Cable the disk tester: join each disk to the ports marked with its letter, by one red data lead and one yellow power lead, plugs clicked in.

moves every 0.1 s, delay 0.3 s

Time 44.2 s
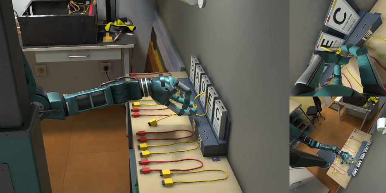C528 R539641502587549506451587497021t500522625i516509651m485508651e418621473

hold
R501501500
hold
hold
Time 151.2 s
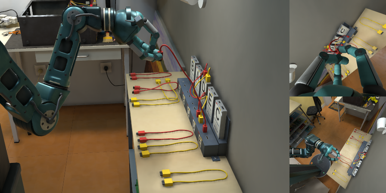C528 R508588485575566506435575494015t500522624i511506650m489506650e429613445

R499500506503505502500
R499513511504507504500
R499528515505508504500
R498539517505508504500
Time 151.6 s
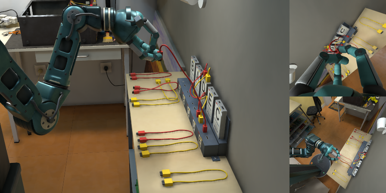C528 R508588486575566505434575496015t500522624i511506650m489506650e429613446

R497544518505508504500
R497545517505508505500
R498545517505509505500
R499545517505509504500
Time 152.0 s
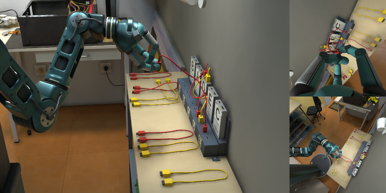C528 R507600492571570502430571509015t500522625i511506650m489506650e428613448

R498546517506508504500
R498546516506508505500
R498545515505508505500
R498545515505508505500
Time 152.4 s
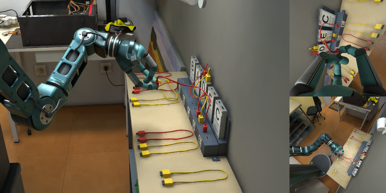C528 R506620499567574498428565523015t500522624i511506650m489506650e426612449

R498546514506508505500
R499544514506509505500
R499541512505509505500
R499535509505508505500
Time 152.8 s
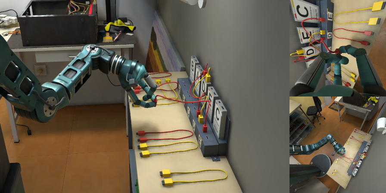C528 R506639506561579497427558536015t500522625i511506650m489506650e428610454

R499528505505508505500
R500519503504506503500
R500511501502504502500
R500505500
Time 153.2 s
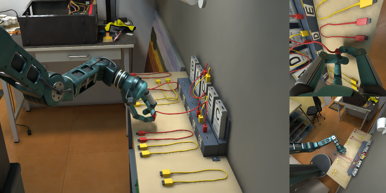C528 R505656510556583496429550550015t500522624i511506650m489506650e431603463

hold
hold
hold
Ri511506498m488507499
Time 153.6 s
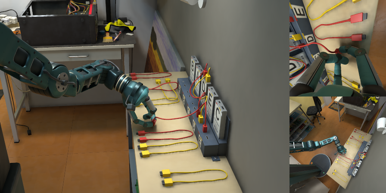C528 R505660511553584495431547555015t500522625i511506650m489506650e434599467

Rm489506498
Ri511506498m489506498
Ri509505501m493504501
Ri502501504m500500504
Ri498499504m503498504
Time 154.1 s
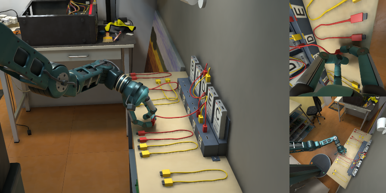C528 R505660511553584495431547554024t500522625i516509647m483510648e434599467

Ri496497503
Ri496498502m503498501
hold
hold
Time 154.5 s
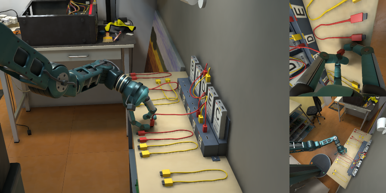C528 R505660511553584495431547554034t500522624i523514650m477513650e434599467

hold
hold
R498496500
R496491500
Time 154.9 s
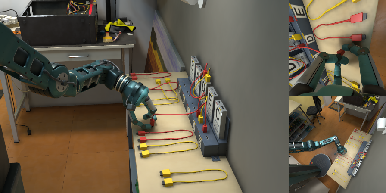C528 R505660511553584495431547554027t500522625i519511653m481511652e434599467

R494483501
R494476501
R494471500
R495471499
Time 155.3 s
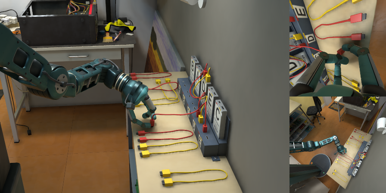C528 R504658511553584495431547554027t500522624i519511653m481511652e433600466

R497482499500500500500
hold
hold
hold
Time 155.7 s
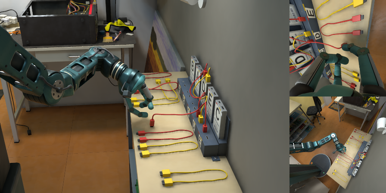C528 R502647511553585495430547554027t500522625i519511653m481511652e431603463

R501498500505502500500
R500496499509504501500
R500494497513506502500
R500493496516507502500
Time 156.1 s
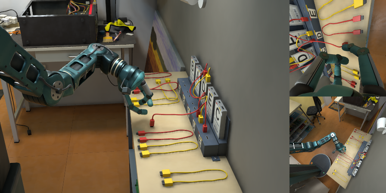C528 R502646511553585496431547555027t500522624i519511653m481511652e431603463

R501491495518507502500
R501490494518507502500
R502489494517508503500
R502490493517508503500
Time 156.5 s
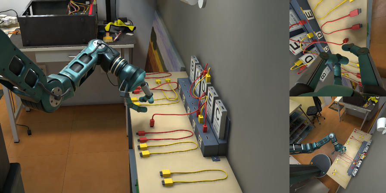C528 R502643510552585509435532569027t500522624i519511653m481511652e431606460

R502492492517508502500
R503493491517508502500
R504494490517507502500
R505495489518507502500
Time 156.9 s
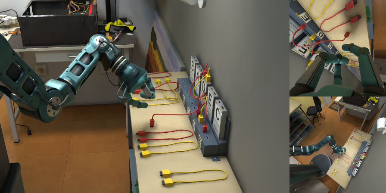C528 R502639508551583525443511581027t500522625i519511653m481511652e431609454

R504497489518508502500
R504498489517508502500
R504498489517508502500
R504498490517508502500
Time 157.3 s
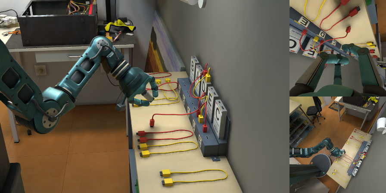C528 R504636504552575540452487587027t500522624i519511653m481511652e430613447

R503499491517507503500
R502499493517507502500
R501500496515506502500
R500500498511505502500
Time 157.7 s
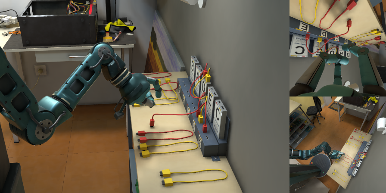C528 R506635500556565551463464586027t500522625i519511653m481511652e428616439

R500500499506503501500
hold
hold
hold
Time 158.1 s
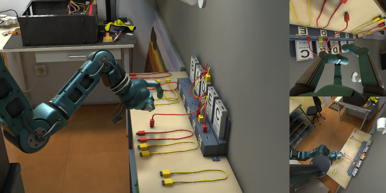C528 R506634498559556558471447580027t500522624i519511653m481511652e426618434

B501500500
B509500500
B523500500
B539500500
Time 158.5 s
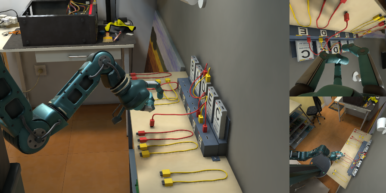C528 R506635498559556559472446579027t500522625i519511653m481511652e426618434

B550500500
B556500500
B557500500
B551500500
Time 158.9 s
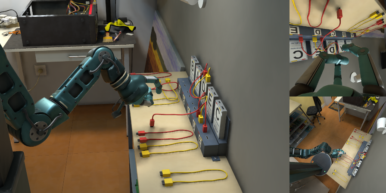C528 R505634508559556559472446579027t500522624i519511653m481511652e425618442

B540500500
B525500500
hold
hold
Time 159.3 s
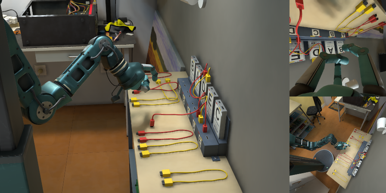C528 R503635533559556558472447580027t500522624i519511653m481511652e423618465

hold
hold
hold
R500501503
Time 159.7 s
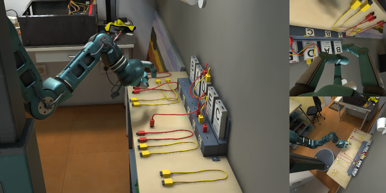C528 R503634536559556558472447580027t500522625i519511653m481511652e422618472

hold
hold
hold
hold
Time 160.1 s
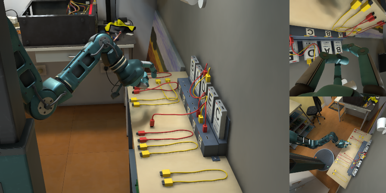C528 R503635536559556558472447580027t500522624i519511653m481511652e422618472

R499501500503503502500
R499502499506506505500
R499504496509509508500
R500505494511511510500
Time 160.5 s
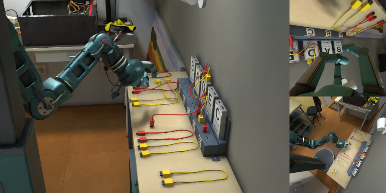C528 R503634536559556559472446579027t500522625i519511653m481511652e422618472

R499506493511511511500
R499506493512511510500
R499505493512512510500
R499505492512512511500
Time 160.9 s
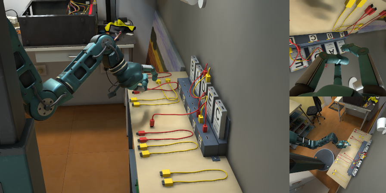C528 R502636534560555558490433574027t500522624i519511653m481511652e423618471

R499505492511511511500
R499506492511512510500
R499506493512512510500
R499505493512511510500
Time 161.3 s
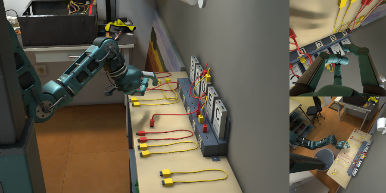C528 R502638531562554557513421560027t500522625i519511653m481511652e423618469

R500504493512511511500
R500504492511512511500
R500505493511512511500
R499504493511511511500
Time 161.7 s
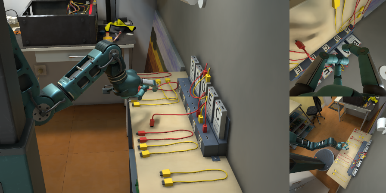C528 R502641528564553556533416542027t500522624i519511653m481511652e422619466

R499504493511511511500
R500503493511511511500
R500503493510512512500
R500503493510512513500
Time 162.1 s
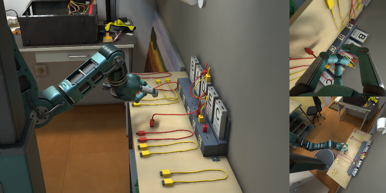C528 R501643525564555553553418521027t500522624i519511653m481511652e422619464

R501504493510511513500
R501504493509510513500
R501503493508510513500
R501502493508511514500
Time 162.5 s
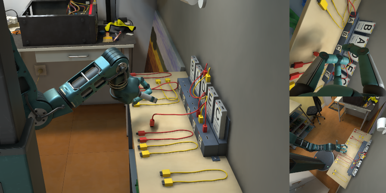C528 R501644522564558551568427498027t500522625i519511653m481511652e422620462

R501502493508511514500
R501502493508510514500
R501503492508510515500
R501503492507510515500
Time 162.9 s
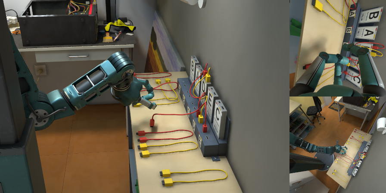C528 R502646519559564549579443478027t500522624i519511653m481511652e424619461

R501503492507509516500
R502502493507509516500
R503502492506509516500
R502503492506508516500
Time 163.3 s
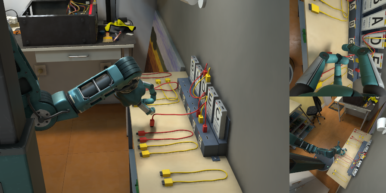C528 R502647516552571548585464461027t500522625i519511653m481511652e426619460

R502503492506508516500
R503503492505508517500
R503503493505508517500
R503503493505508517500
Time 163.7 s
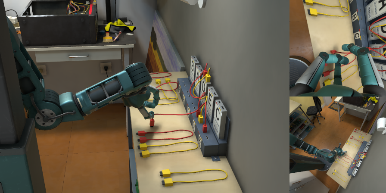C528 R502648512540577550584489448027t500522624i519511653m481511652e431618459

R503504492506508517500
R503504492506508517500
R503505492505508517500
R503505493505507517500
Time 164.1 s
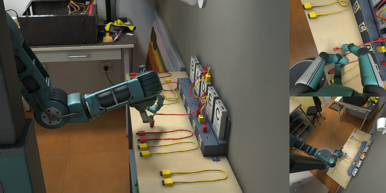C528 R503650510528581551578511439027t500522625i519511653m481511652e436616458

R503505493505507517500
R503506493505508517500
R503507494505508517500
R503508496505508517500
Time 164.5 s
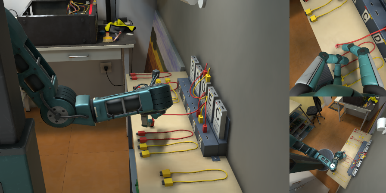C528 R504652506512582557563538432027t500522624i519511653m481511652e442613456

R503508497505508517500
R502509499505508517500
R502509501506508516500
R502507503506507516500
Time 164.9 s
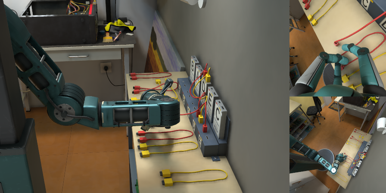C528 R505655504498578562543557430027t500522624i519511653m481511652e447611454

R502505503505507517500
R502504503505507516500
R501503503503506512500
R500501502502504507500
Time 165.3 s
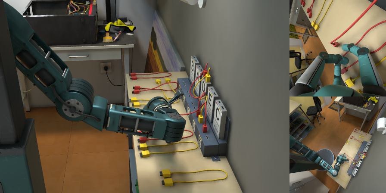C528 R505658505487570570520571432027t500522625i519511653m481511652e454607452

R500500501501502503500
hold
hold
R499501506500499500500
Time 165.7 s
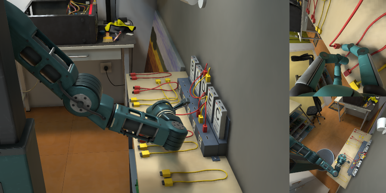C528 R505659506482565574503576435027t500522624i519511653m481511652e459603452

R498501512
R498500513
R498500510
R498500507
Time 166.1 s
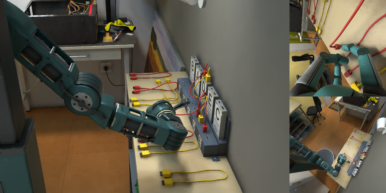C528 R505659507482564574503576435027t500522625i519511653m481511652e459602452

R499500504
hold
hold
hold
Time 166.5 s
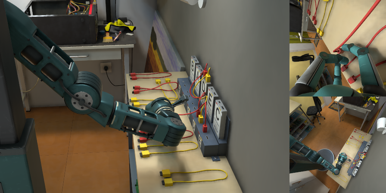C528 R505659511481564574503576435027t500522624i519511653m481511652e459603455

hold
Ri491495500m509495501
Ri478487488m521488488
Ri478487486m522487486
Ri478487485m522487485
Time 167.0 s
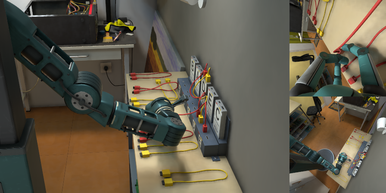C528 R505659512481564574503576435027t500522624i519511653m482511652e459603455

Ri479488485m521488485
Ri479488485m521488485
hold
hold
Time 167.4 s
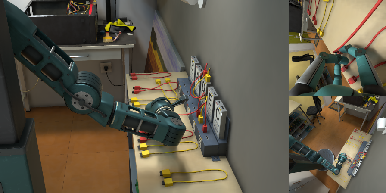C528 R505659512481564574503576435017t500522625i512507651m488507650e459603455

hold
R500495500501500499500
R501490499500500497500
R502484496499502493500
R502479493498504489500
